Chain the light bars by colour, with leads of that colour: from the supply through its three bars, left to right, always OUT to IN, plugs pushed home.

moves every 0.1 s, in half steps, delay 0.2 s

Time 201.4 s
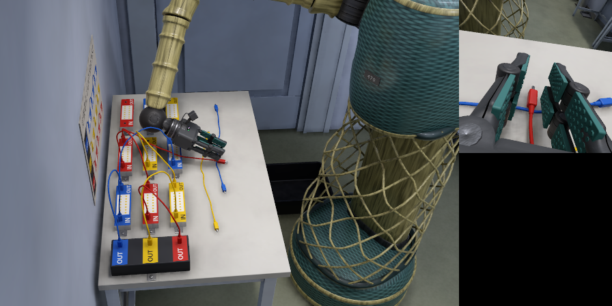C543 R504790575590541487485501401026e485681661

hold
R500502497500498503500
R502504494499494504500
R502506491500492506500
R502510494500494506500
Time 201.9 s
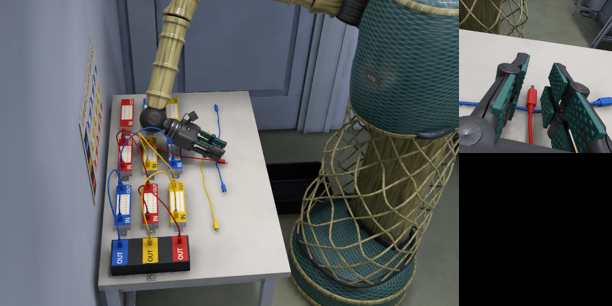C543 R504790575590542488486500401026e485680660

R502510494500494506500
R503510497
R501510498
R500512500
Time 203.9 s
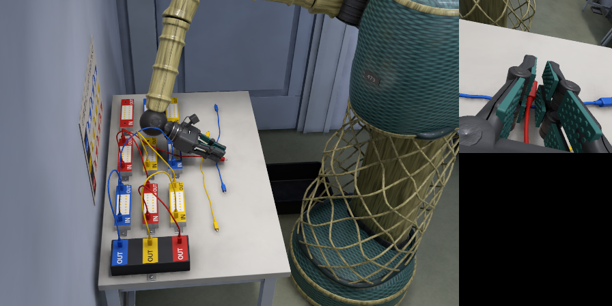C543 R502789575588547492491500400011e485676659

R430480540504494544500
R432488539503494551500
R433490540505492552500e524426521
R432492541504492554500
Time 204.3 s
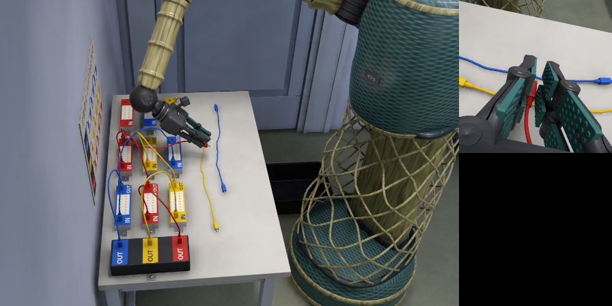C543 R487782583573568496495499400011e489661665

R430494540502492552500
R429494542502492552500
R429496542502494552500
R429496542501494554500e531436501
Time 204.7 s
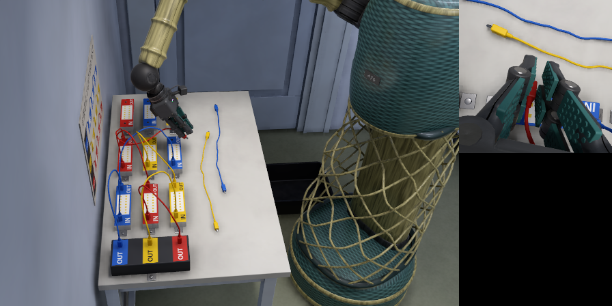C543 R471781592542591499500499400011e495646669

R428498543499492552500
R428498543499492552500
R426500542499494552500
R429500539499494550500e533440417
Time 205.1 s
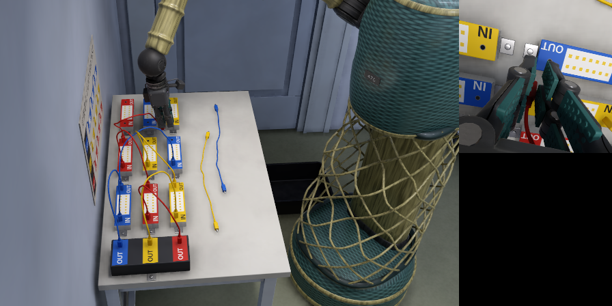C543 R455780601505600499505499400011e501633667

R429498539498494548500e533448393
R428502540498496538500e527466375
R429506539499496528500e520488368
R445514529500498516500e507508397
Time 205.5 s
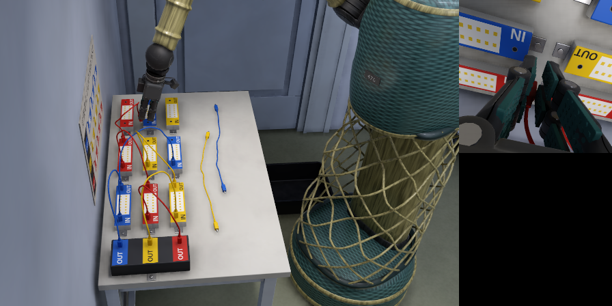C543 R439781610470595496509499400011e507624648

R470522516e496520435
R486518507500500503500e495516463
Re500506482
hold
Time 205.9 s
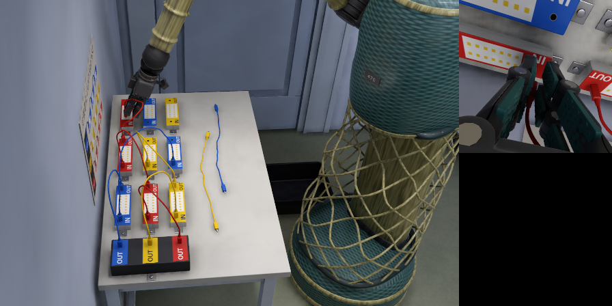C543 R429784616461592496510499401011e507626636

hold
hold
hold
hold
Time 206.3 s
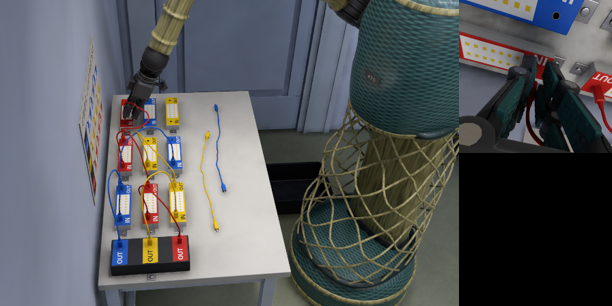C543 R429784615461592495510499401011e507626634

hold
R501500498
R500504497502500501500
R500508497
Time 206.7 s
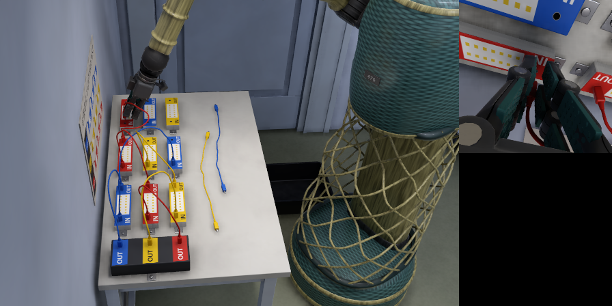C543 R429785615461592495510499401011e507627634

R500510497
R501508498
R500510500
R500510500
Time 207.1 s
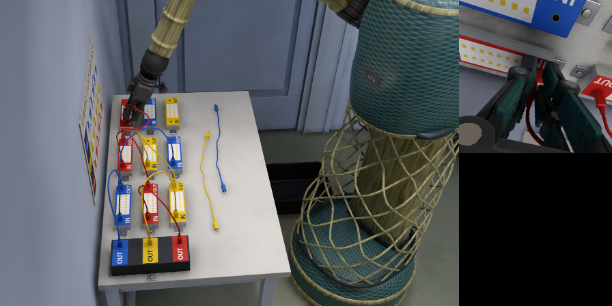C543 R429787615460592496510500401011e508628629

R501510498
R501510498
R503512500
R503514500
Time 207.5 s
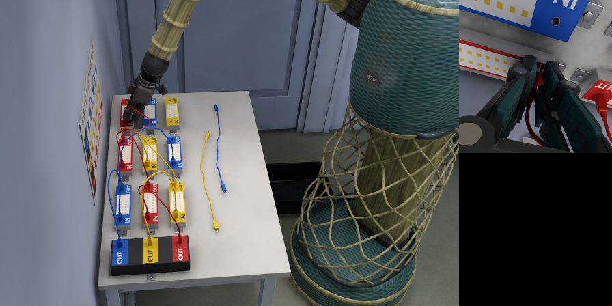C543 R429789615460592496510500401011e508630623

R503518503
R503520503
R503522503e490514502
R503526503e489514506
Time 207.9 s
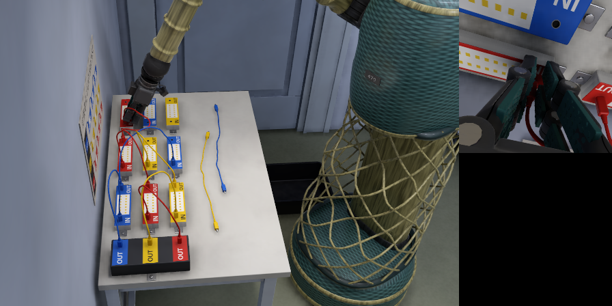C543 R429790615459591495511500401011e509632616

R504522501e489514506
R504528501e485516514
R503532503e482516521
R505536504e479518527
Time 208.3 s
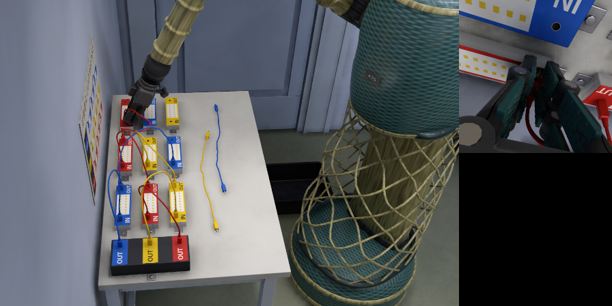C543 R429791615458591495510500401011e510634610

R505540504e475518534
R506544502e473518537
R497504500500500500500e499496507
Re497492519
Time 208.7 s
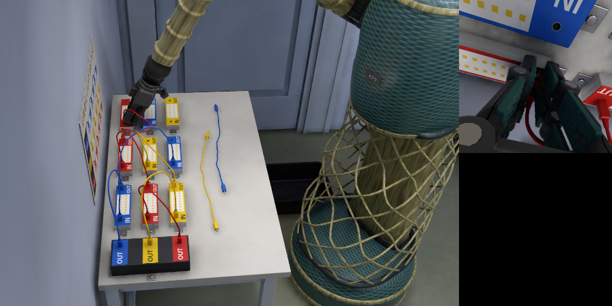C543 R429791615456590495510500401011e512636604

Re488492532
Re495502506
R497502500e498502499
Re500502497
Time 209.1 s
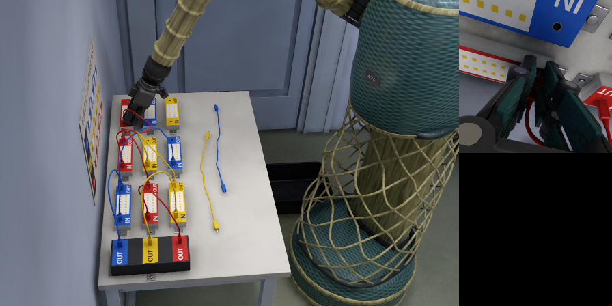C543 R428791615457590494511499401011e511635607

Re498504499
R497504500e498506496
R497506500e498508493
Re498508493
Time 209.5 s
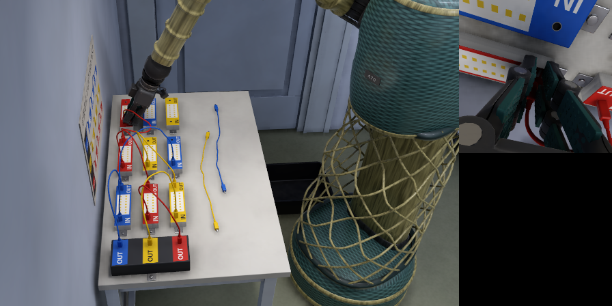C543 R428791615457590495511499401011e511635607

Re498504499
Re496504502
Re496504502
Re496506502
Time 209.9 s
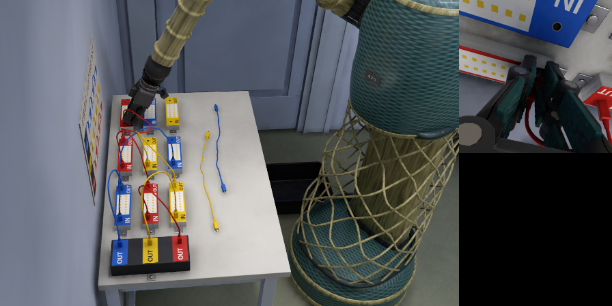C543 R428791615457590495511500401011e512635606

Re497506503
R500500500
hold
hold
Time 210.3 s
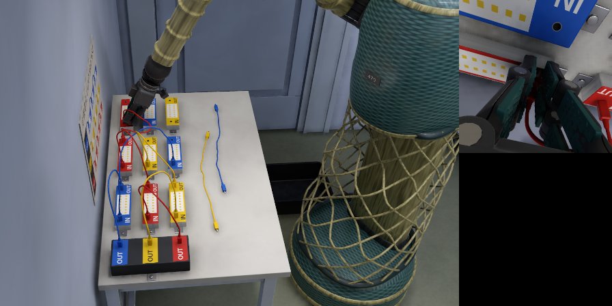C543 R428791615457590495511500401011e512635606

hold
R500500500500500500515
hold
hold
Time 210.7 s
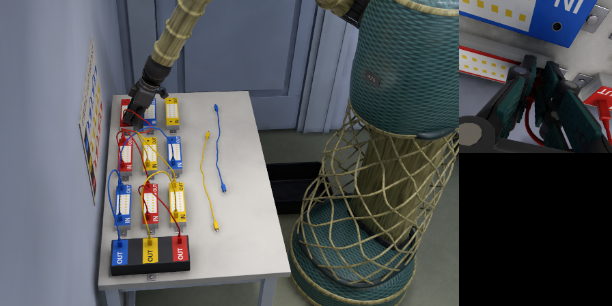C543 R428791615457590495511500401011e512635606

hold
R501498498
R510484501
R520470502501500498500
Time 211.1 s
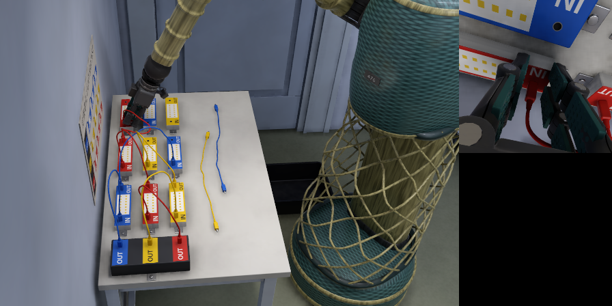C543 R428791615457590495511500401026e512635607

R528470501501496496500e504456546
R534478501501494490500e488454596
R528482501501492490500e477458645
R526482501501490490500e476468673
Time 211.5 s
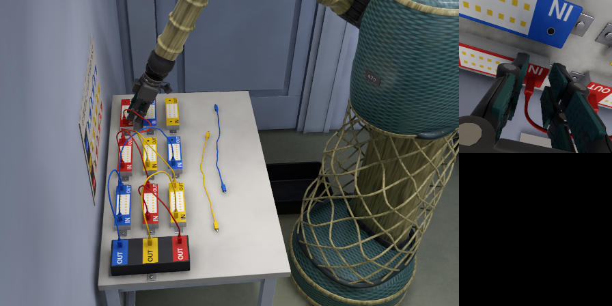C543 R434786615460592495513500401026e512627616

R533480499502490489500e479480673
R535484499502488486500e480500663
R527488497503486484500e480518653
R524494500503486481500e483528629
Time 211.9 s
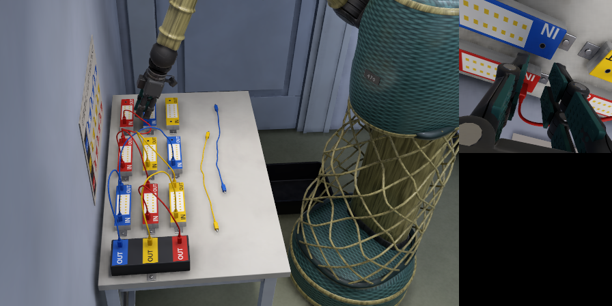C543 R441782615468595494521500402026e508622649

R523494501503484481500e487528600
R523494501505484483500e491524571
R534492498510476474500e490530560
R548490494516468464500
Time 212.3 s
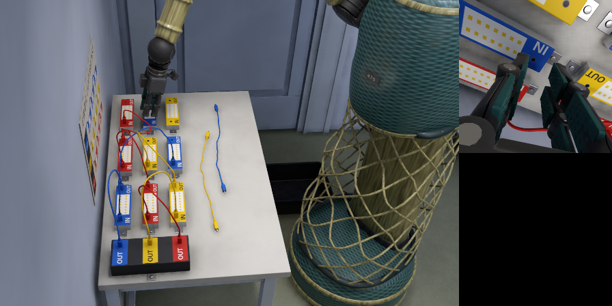C543 R446780616482598494532500405026e505627671

R553490494519464460500
R552492495521462460500
R552492492526462461500
R553492488529462464500e479522442
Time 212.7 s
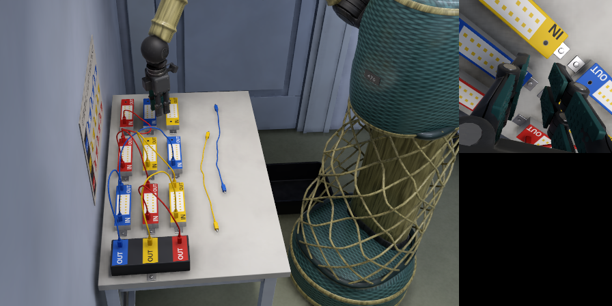C543 R456778615509599507556500417026e502634677

R554494486532462467500e479518423
R556496488535462469500e484514406
R553496485536462471500
R556498482538462475500
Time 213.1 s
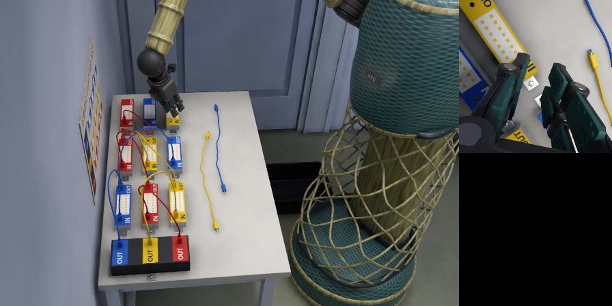C543 R468776613527590534578500437026e498638662

R554502481540462479500
R555506479541462480500
R554512478541464483500e509530372
R551518478540464487500
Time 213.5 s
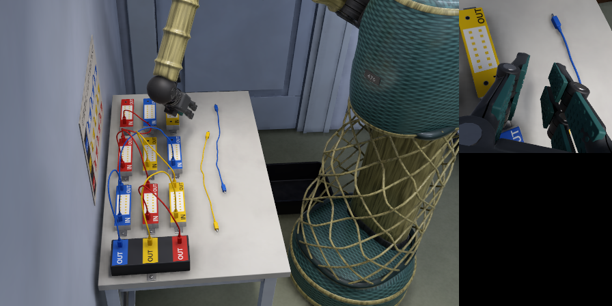C543 R480777609527571566592500462026e499641636

R554530478538468490500
R554540478532472494500
R540546485521482497500
R521544494e498544463
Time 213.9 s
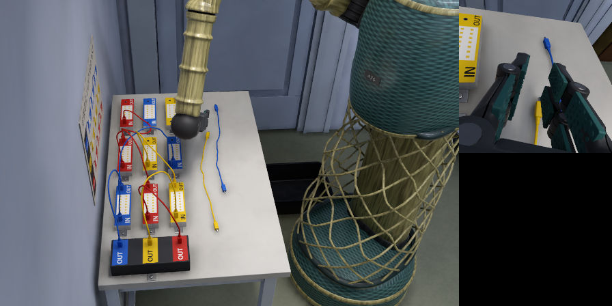C543 R491783605513548587599500485026e502650609

R507528501
R502512501498500499500
hold
hold
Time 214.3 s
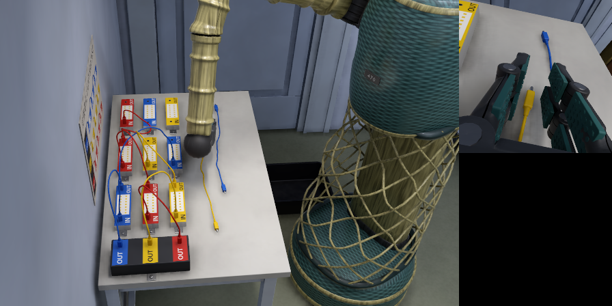C543 R494789604510544589599500489026e502656604

hold
R502504501502502501500
R503508500503502500500
R503510497503502500500
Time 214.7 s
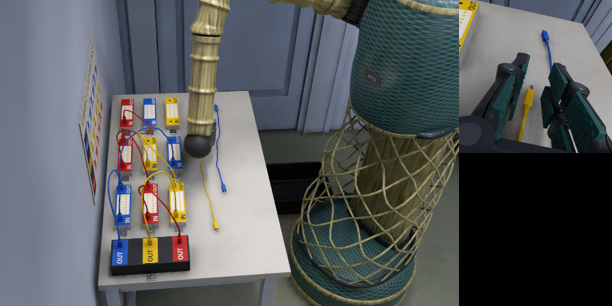C543 R494790604510544589599501488026e502657604

R503510497503504500500
R503510500
R502512501503502500500
R501512498
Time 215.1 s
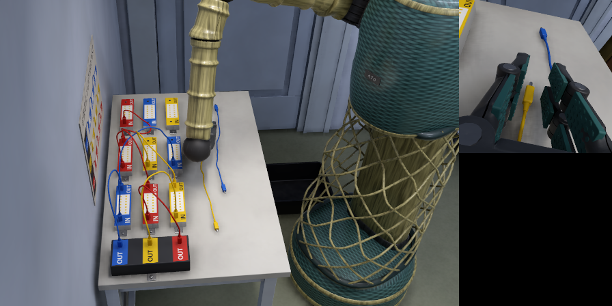C543 R495792604513542590599500486026e502660602

R501510498
R500510500
R500508500
hold
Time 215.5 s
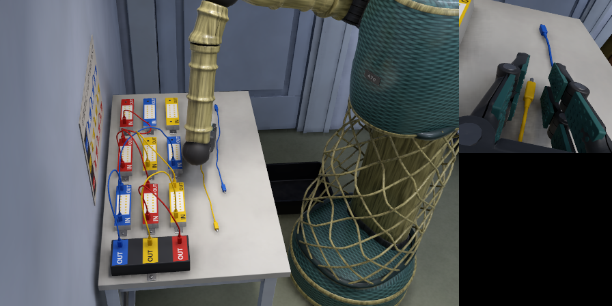C543 R495794604513541590599501485026e502662601

hold
hold
R502500501500500500474
hold
hold
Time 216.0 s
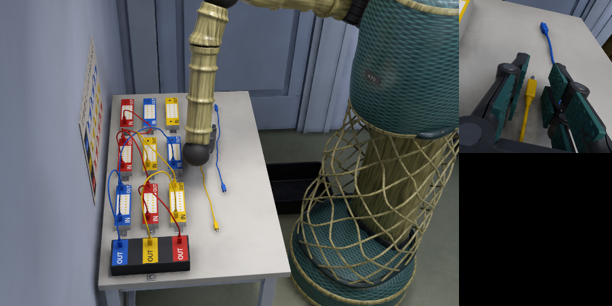C543 R495795603513541590599501485025e502663601

hold
hold
R500498500
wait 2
R500478503
R499456513e502460525
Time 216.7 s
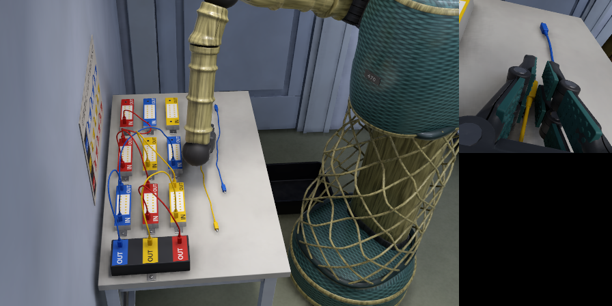C543 R495795604513541590599501485011e501662601

R499446547494504500500
R497450585489510501500
R494466601480516504500e484432624
R494480604472522508500e483440647
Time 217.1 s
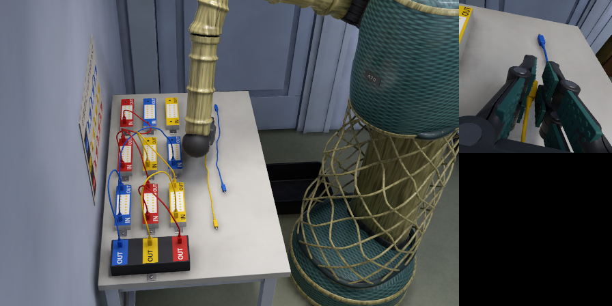C543 R494786611514544589599500484011e501650613

R497488601468526509500e492444658
R498490597467526511500e502448664
R501490596468526512500e513454671
R501488594470526513500e524460670
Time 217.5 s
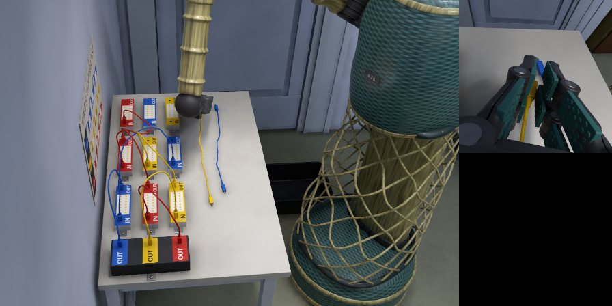C543 R493782633525563574594501467011e499638647

R501490596470526516500e537466676
R497492588471526517500
R480492559470528519500
R459492520470528522500
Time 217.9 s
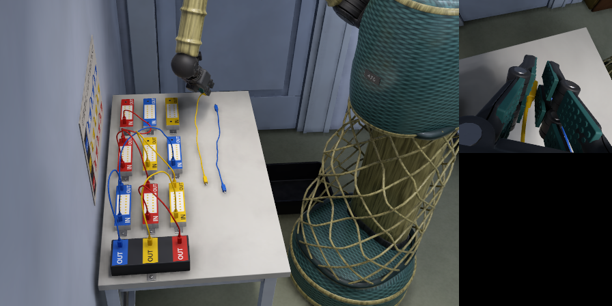C543 R492780654530581550586500449011e506630685

R450498469472530526500e527502572
R450502430472532529500e511506536
R452504412472530532500e503500508
R451504407471530533500e499494489
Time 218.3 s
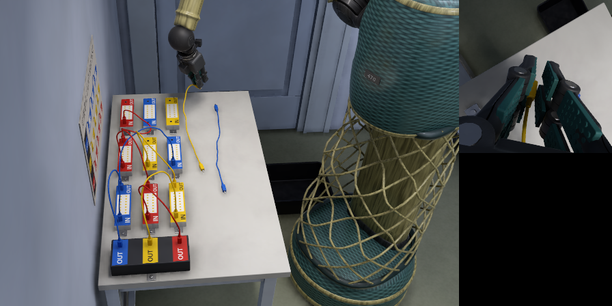C543 R483780655523594524572500431011e512631702

R454504407473530534500e495484463
R454504407477532536500e492470430
R459506416481528534500e491466410
R465506427485522529500e492474416
